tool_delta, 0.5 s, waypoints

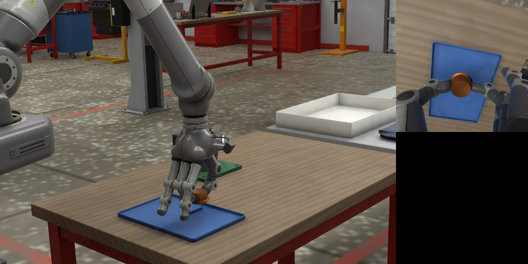R -20 532 1485, 0 100 0, -58 0 -81, 37, tips 0 -33 157, 30 95 175, 0 27 160, -30 102 174. Base. Camera 599, -1 24 97, 100 4 0

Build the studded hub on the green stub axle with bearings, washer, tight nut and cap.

R443408454500500500485t500512495i500499501m500479491r500506496
